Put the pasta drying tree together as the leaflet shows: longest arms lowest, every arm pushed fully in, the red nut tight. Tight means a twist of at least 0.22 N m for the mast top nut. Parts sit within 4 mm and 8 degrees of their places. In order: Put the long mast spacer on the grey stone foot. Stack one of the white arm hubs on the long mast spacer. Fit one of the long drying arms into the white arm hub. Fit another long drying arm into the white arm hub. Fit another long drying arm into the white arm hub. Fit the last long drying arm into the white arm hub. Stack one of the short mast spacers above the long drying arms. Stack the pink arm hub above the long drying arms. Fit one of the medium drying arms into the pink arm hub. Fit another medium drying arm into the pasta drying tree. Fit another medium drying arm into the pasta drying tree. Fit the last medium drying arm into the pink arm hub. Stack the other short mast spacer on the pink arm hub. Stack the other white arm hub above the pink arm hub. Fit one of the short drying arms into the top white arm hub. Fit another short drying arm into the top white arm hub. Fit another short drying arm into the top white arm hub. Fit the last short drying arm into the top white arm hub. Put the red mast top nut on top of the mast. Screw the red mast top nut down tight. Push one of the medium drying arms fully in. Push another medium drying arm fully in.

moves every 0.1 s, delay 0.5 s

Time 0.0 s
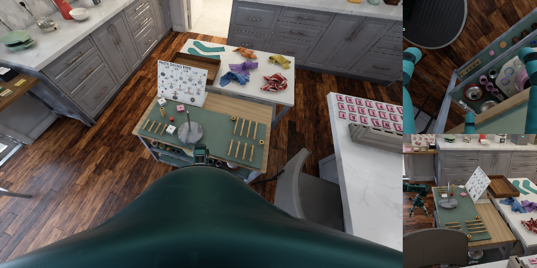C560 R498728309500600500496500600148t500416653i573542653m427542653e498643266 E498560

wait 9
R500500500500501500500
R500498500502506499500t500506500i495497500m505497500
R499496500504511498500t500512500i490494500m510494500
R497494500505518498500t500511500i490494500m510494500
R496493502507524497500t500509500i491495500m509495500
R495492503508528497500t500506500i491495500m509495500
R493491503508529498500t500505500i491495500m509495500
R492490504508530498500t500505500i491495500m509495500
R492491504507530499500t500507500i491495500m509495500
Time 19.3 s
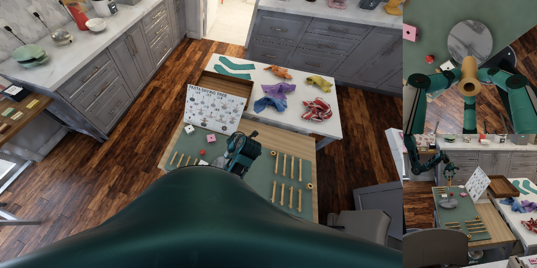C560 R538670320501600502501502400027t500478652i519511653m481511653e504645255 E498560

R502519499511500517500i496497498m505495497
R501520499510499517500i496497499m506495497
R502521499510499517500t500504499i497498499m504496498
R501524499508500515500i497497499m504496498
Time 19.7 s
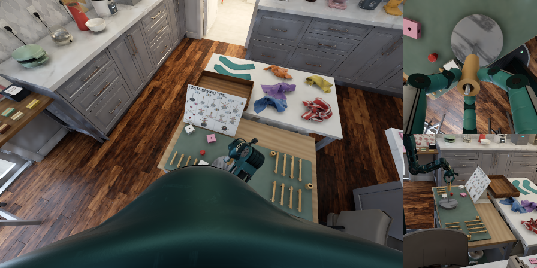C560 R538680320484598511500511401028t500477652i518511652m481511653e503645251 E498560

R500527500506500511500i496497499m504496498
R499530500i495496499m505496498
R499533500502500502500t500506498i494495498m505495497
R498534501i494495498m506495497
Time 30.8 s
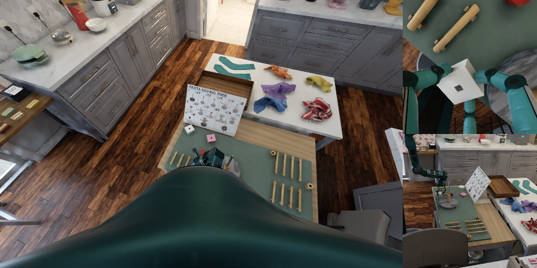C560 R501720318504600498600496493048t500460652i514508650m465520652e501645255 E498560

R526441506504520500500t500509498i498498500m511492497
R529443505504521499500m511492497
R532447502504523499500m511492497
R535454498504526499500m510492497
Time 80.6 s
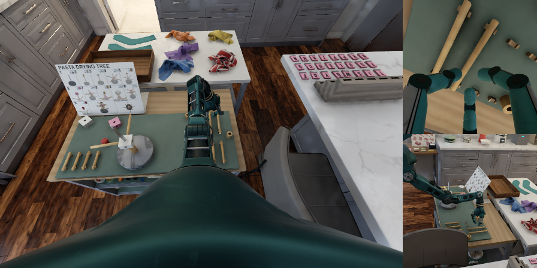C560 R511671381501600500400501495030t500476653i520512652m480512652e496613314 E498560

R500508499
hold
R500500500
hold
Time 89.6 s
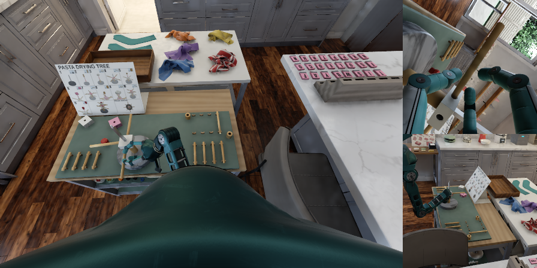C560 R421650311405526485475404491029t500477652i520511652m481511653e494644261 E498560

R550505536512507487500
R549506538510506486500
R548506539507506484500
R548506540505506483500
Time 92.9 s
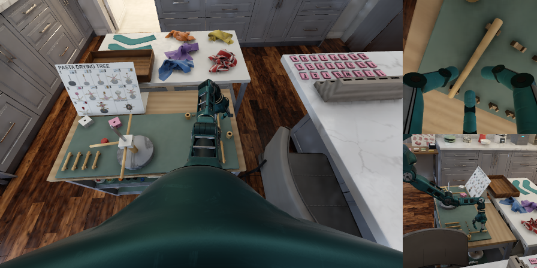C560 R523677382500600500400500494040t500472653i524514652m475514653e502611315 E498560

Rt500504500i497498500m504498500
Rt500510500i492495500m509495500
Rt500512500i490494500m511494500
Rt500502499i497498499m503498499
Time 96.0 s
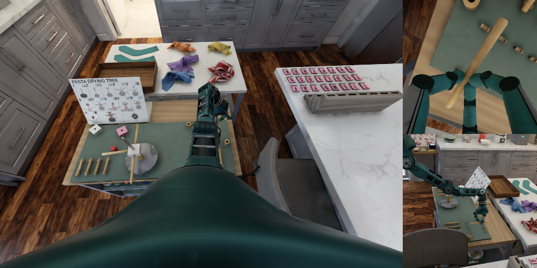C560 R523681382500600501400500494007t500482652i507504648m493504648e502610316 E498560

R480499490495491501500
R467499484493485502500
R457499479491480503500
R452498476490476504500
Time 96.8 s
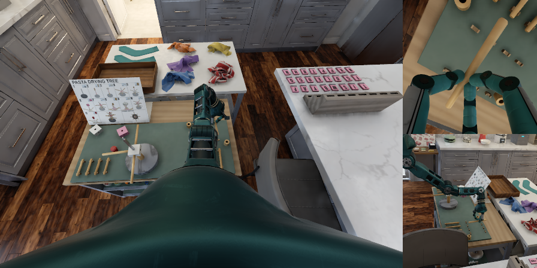C560 R516681378499600494402498482007t500482652i507504648m493504648e498615312 E498560

R450497472496472506500
R450496472496472506500
R451496472496472506500
R451496472497472506500
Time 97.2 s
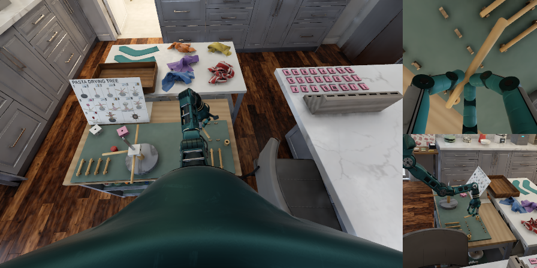C560 R493680365498598480417487446006t500482652i507504648m493504648e489625301 E498560

R452497471498472506500
R452496471499472507500
R454496472499472507500
R460496475499476506500
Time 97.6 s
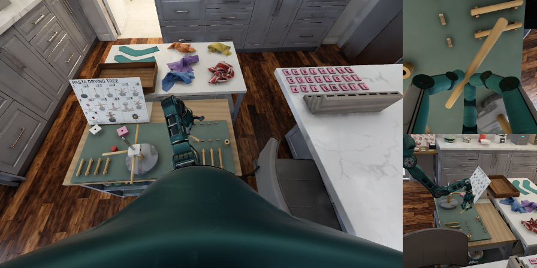C560 R472678354501597474446479418006t500482652i507504648m493504648e482631292 E498560

R467497480500480505500
R475498485500485505500
R482498489500489504500
R491498494
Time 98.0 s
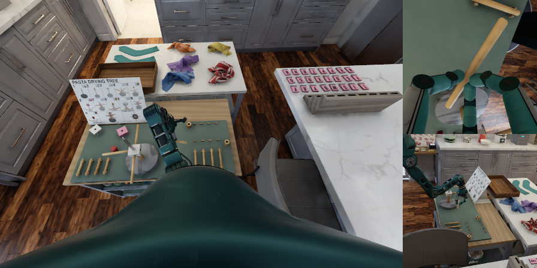C560 R452677342504596473485474405006t500482652i507504648m493504648e477634284 E498560

hold
R500500500
hold
R500500500
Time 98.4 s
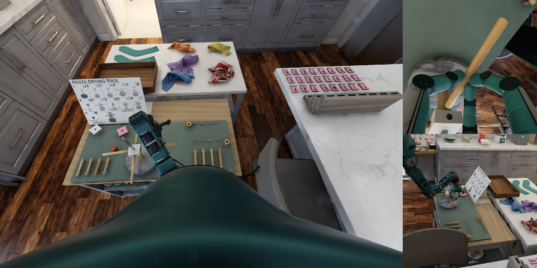C560 R440676334505597474513474404006t500482652i507504648m493504648e475635280 E498560

R500500497500503500500
R501500495500505499500
R501500496500504499500
hold
hold
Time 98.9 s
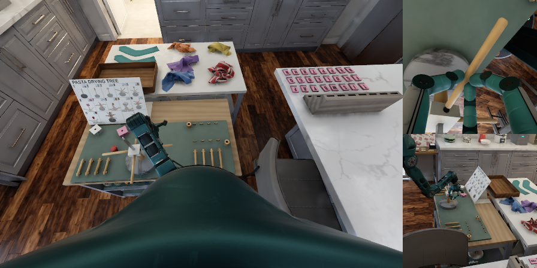C560 R438676333504597474516474405006t500482652i507504648m493504648e475635280 E498560

hold
R499499500
R497499499500501500500
R495500499
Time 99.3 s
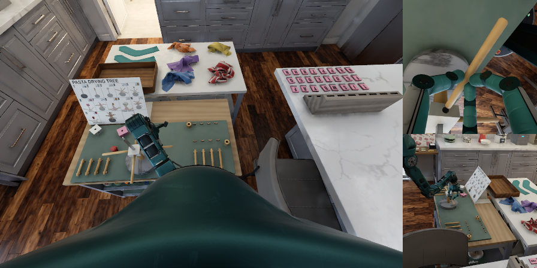C560 R438676332504597474511474404006t500482652i507504648m493504648e475636279 E498560

R494500499
R495500500
R496500500
R496500500
R496500499
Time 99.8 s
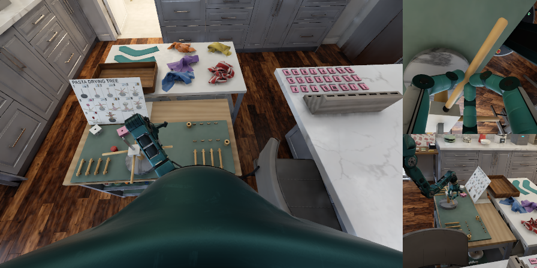C560 R437675331504597474510474404006t500482652i507504648m493504648e474635279 E498560

R495500499
R495500499
R495499501500499500500
R495500502500497500500
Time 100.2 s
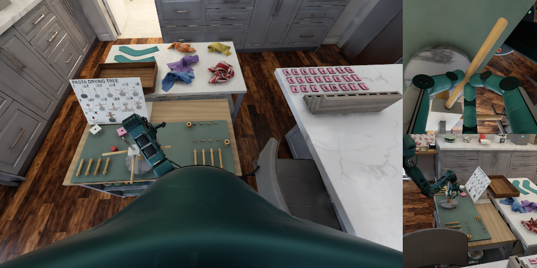C560 R435676331504597474510474404006t500482652i507504648m493504648e474635279 E498560

R495500502500496501500
R495501501500497502500
R496501501500498502500
R496502500500499502500
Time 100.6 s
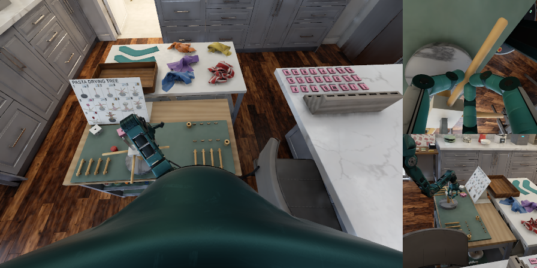C560 R433675331504597474510474404006t500482652i507504648m493504648e472634280 E498560

R496501500
R498501500500500501500
R500500500500500500500
hold
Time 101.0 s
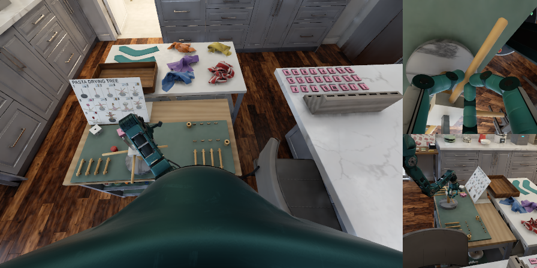C560 R431676332503597474515474405006t500482652i507504648m493504648e472634280 E498560

hold
hold
hold
hold
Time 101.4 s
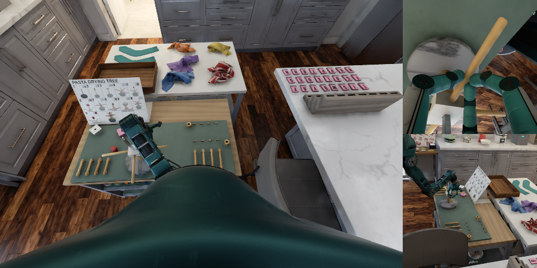C560 R430676332502597474516474405006t500482652i507504648m493504648e471634280 E498560

R500500501500499500500
R500500501500498500500
R500500501500498500500
hold
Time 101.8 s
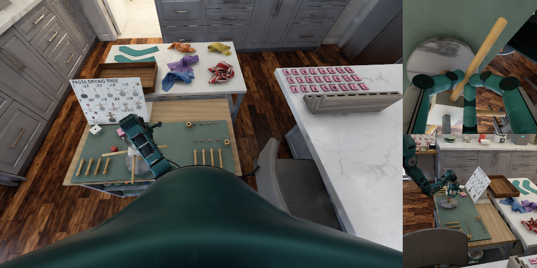C560 R430676332502597474516474405006t500482652i507504648m493504648e471634280 E498560

hold
hold
hold
R499500500t500511495i495497497m505497497
Rt500502499i505503502m495503502
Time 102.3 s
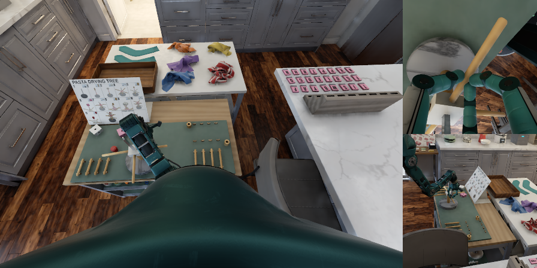C560 R431676332503597474518474405006t500482652i507504648m493504648e472634280 E498560

Rt500496500i512507504m489507504
Rt500496500i513507504m487507504
Rt500495501i510506503m488507504
Rt500498501i504502502m495503502
Ri501501500m499501500
R501500501m501499500
R502499502
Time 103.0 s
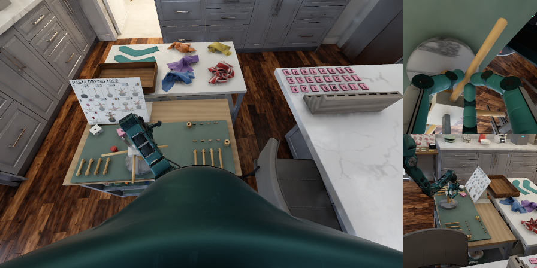C560 R430676332503597474518474405017t500480652i513508651m487508650e471634280 E498560

R502497502
R502490504
R504481506
R510471510501500502500
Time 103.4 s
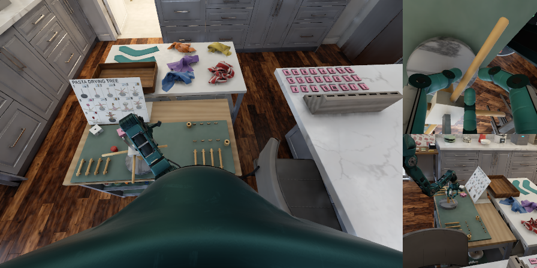C560 R430676332503597474518474405029t500477653i520511652m480512652e471634281 E498560

R519467513502502504500
R536473515502506504500
R551484516502510503500
R560496515501512500500
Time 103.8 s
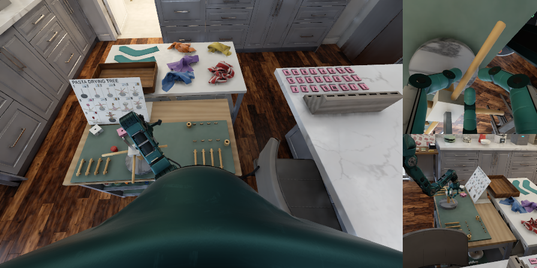C560 R432672334503597474518474405029t500477653i520511652m480511653e471633282 E498560

R562503513501513498500
R561508511501513497500
R561511511502513496500
R560513510502514496500
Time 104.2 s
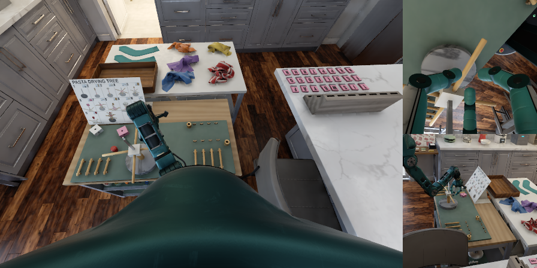C560 R445661340496597478512478403029t500477653i520511652m480511653e477633285 E498560

R561515510502514496500
R560516509502513496500
R560517508503513496500
R559517508504513496500
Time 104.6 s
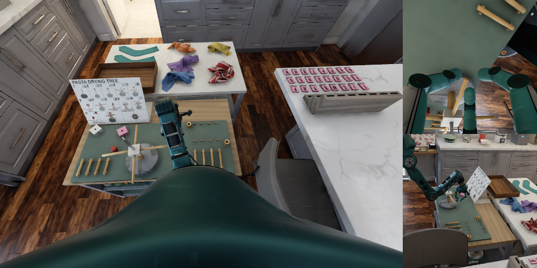C560 R470664345495598480493480402029t500477653i520511652m480511653e488636284 E498560

R559518508504513496500
R559520507504513496500
R558522507505513496500
R554524506506512496500
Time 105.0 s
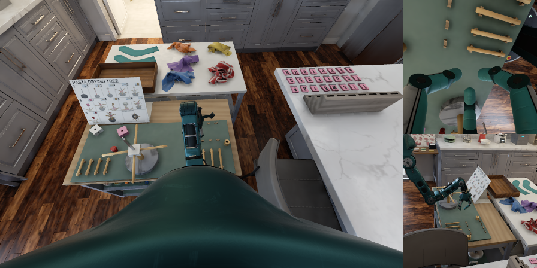C560 R492670348496599484475483405029t500477653i520511652m480511653e494638282 E498560

R548525505506511497500
R538524504505509498500
R528521504505507499500
R519518503504505499500
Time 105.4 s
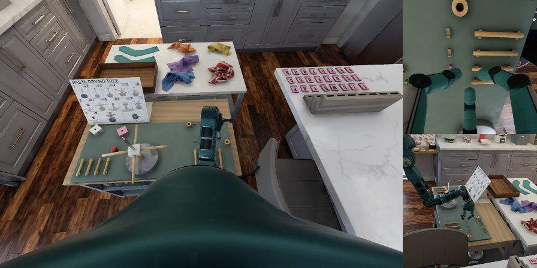C560 R520679352498600490455490411029t500477653i520511652m480511653e504639280 E498560

R512515501503504499500
R506508501
hold
R500500500
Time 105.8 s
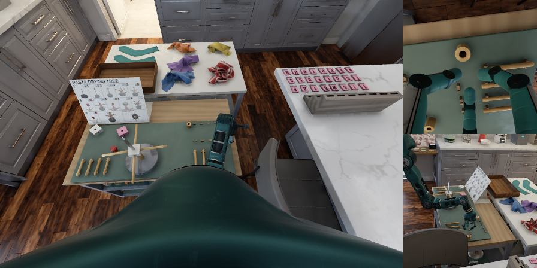C560 R536688354499600497443497418029t500477653i520511652m480511653e508639278 E498560

hold
Rt500497500i502501501m498501500
R500504500t500492500i507504501m493504500
R500508500t500488500i510506501m490506500
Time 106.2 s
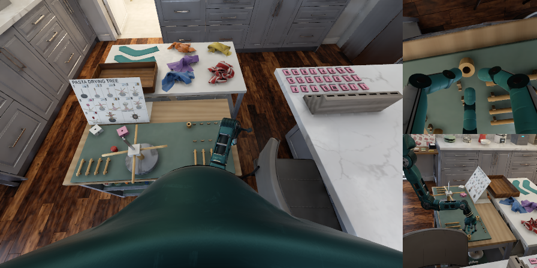C560 R540692354500600500440500420029t500477653i520511652m480511653e509639278 E498560

R500511500i509505500
R500511499
R501511499
R501511499
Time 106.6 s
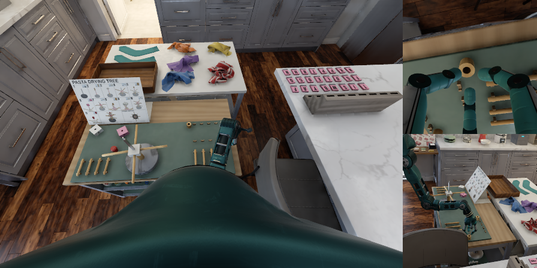C560 R540693354500600500440500420034t500474653i522512653m479512653e509639278 E498560

R500511500
R500511500
R500510500
R500509500
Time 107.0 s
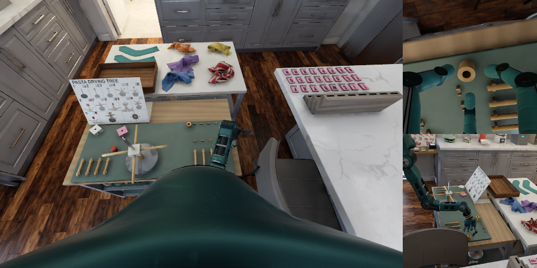C560 R540698354500600500440500420053t500465653i530517653m470517653e509639277 E498560

R500506500
hold
hold
Rt500504500i497498500m503498500
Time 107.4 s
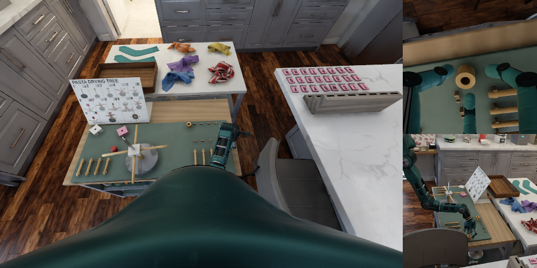C560 R540702354500600500440500420053t500465653i530518653m470517653e509639278 E498560

Rt500506500i495497500m505497500
Rt500506500
Rt500506500i495497500m505497500
Rt500506500i495497500m505497500
Rt500506500i495497500m505497500
Rt500506500i495497500m505497500
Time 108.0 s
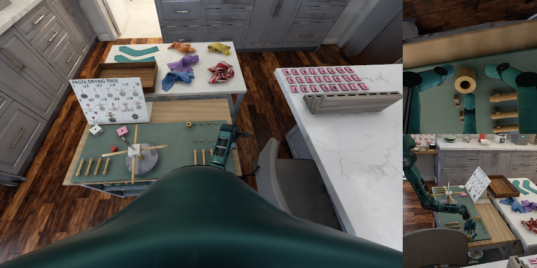C560 R540704354500600500440500420050t500467653i529517653m471517653e509639278 E498560

Rt500500499i495497500m501500500
Ri495497500
Ri495497500m501500499
Ri495497500
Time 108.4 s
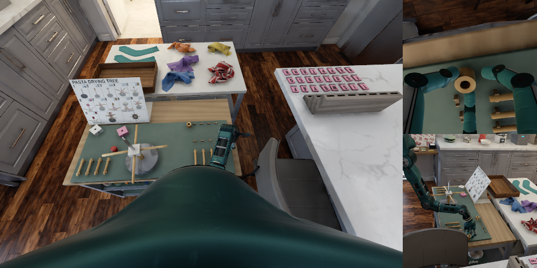C560 R540704354500600500440500420036t500474653i523513653m477513653e509639278 E498560

Ri495497500
Ri495497499
Ri495497499
Rt500503499i496498498m505497498
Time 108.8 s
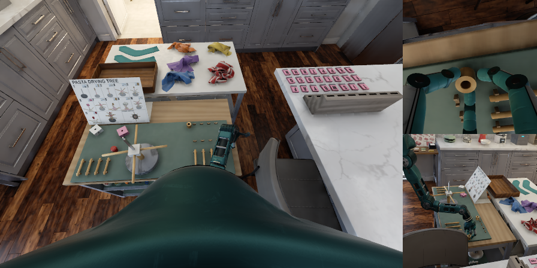C560 R540704354500600500440500420031t500475652i517510653m477513653e509639278 E498560

Rt500506498i493496496m509494496
R500498500t500508497i492495495m512493495
R500489500t500508497
R498478500
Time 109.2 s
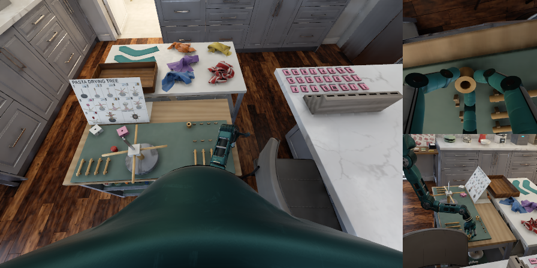C560 R540704354500600500440500420028t500474652i513507653m477513653e509639278 E498560

R492467500498498499500m510493496
R484462500495495497500t500505498i496497497m507495497
R471458500494492496500t500506498i495497497m508494497
R460457499493490497500t500507498i494496497m509494496
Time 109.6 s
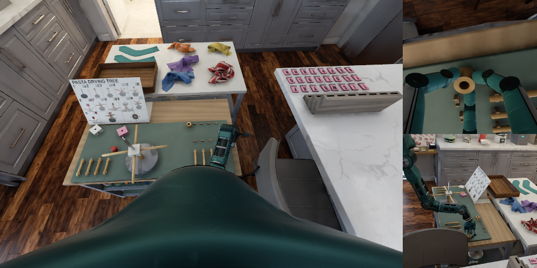C560 R540703354500600500440500420025t500475652i511506652m479512652e509639277 E498560

R452460497493489498500t500508497i493495496m510493495
R448462497494489499500m510493495
R445465495496489500500m510493495
R444467495497489500500m509493496
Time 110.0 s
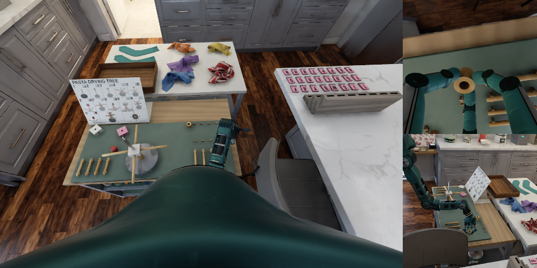C560 R536689354503600496444499417025t500475652i511507652m479512652e506639278 E498560

R443469493497488500500m509493496
R442469493497488501500m509492496
R442470492499488501500m509492495
R442471491500488501500m509492495
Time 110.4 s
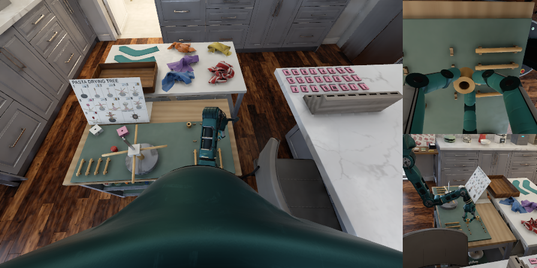C560 R519675353507599490455494411025t500475652i511507652m479512652e502638281 E498560

R442471490500487501500m509492495
R443471489501487502500m509492496
R443472488502488502500i493495497m509492496
R443472487502488502500i494495497m509492496
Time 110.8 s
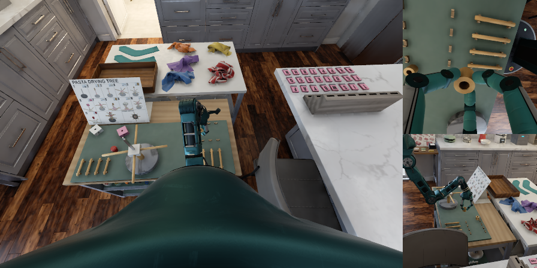C560 R493660350509599488473491404025t500475652i511506652m479512652e491636285 E498560

R443473486503487503500t500507498i495497498m508493497
R443474485503487503500t500507497i494496497m509492496
R443476484503487504500t500508497i494495496m509491495
R443477483503486504500t500506498i497497498m506493497
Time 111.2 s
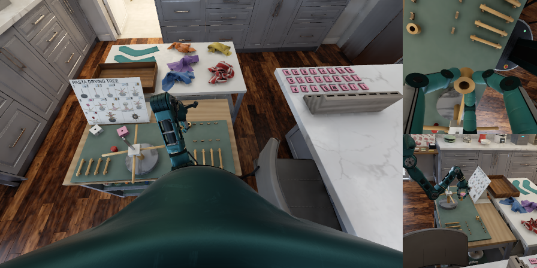C560 R469648345510599492491493401025t500475652i511506652m479512652e480633287 E498560

R445481483503486505500m506493497
R449486483502486505500m506493497
R457494486500488504500i496497498m507492497
R466500489499489503500i496497498m507493497
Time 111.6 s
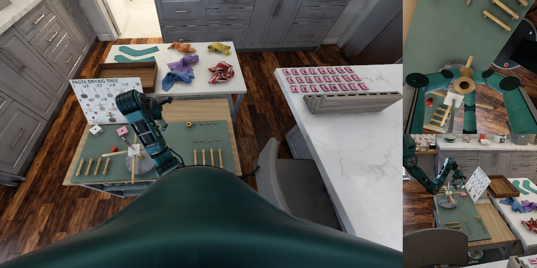C560 R445637340508600498509497400025t500475652i511507652m479512652e467628288 E498560

R476506492498491502500i496497498m507493496
R484508494498494501500i497497498m507493496
R491506497499497501500i497498499m506493497
Rm506493497
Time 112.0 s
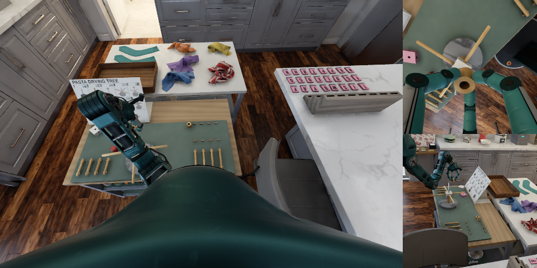C560 R423630333502600503529502404025t500475652i512507652m479512652e457624285 E498560

Rm506493497
Ri497497498m506493497
Ri497497498m506493497
Ri497497498m506493497
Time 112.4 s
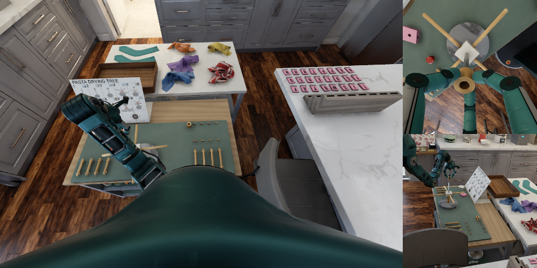C560 R414632329500600500539500408025t500475652i512507652m479512652e455623284 E498560

R501501500i497497498m506493497
R501503500500500499500i497497498m506493497
R500504499501500498500i497497498m506493497
R500505499i497497498m506493497
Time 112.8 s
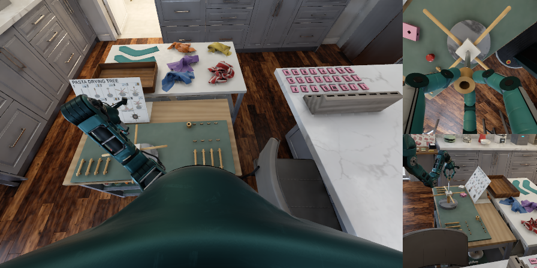C560 R413633329500600500539501408026t500475652i512507652m479512652e455623284 E498560

R500506499501500499500i497497499m506493497
R500506500i498497499m506493497
R500505500i497497498m506493497
R500505500i497497498m506493497
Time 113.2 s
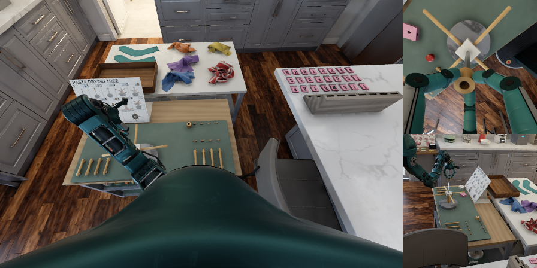C560 R414633329500600500539500408026t500475652i512507652m479512652e455624283 E498560

R500505500i497497498m506493497
R500505500i498497498m506493497
R500505500i498497498m506493497
R501506499i498497499m506493497
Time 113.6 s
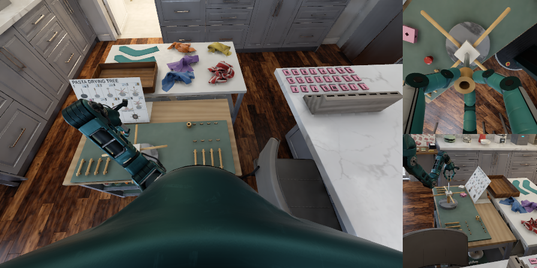C560 R413636329502600502539501408026t500475652i512507653m479512652e456625282 E498560

R501506500t500507497i498497499m506493497
R500505500i498497499m506493497
R500505500i497497498m506493497
R500505500i497497499m506493497
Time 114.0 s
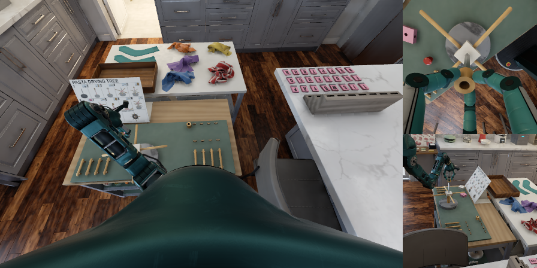C560 R413638329502600502539501408026t500475652i512507652m479512652e456626282 E498560

R500505500i497497499m506493497
R500505500i497497499m506493497
R500505500i497497498m506493497
Ri497497498m506493497
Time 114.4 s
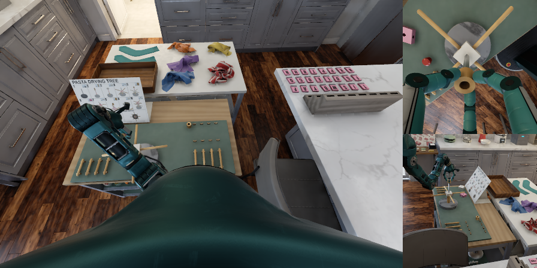C560 R413640329502600502539501408026t500475652i512507652m479512652e457627281 E498560

Ri497497498m506493497
Ri498497499m506493497
Ri498497499m506493497
R500505500i498497499m506493497
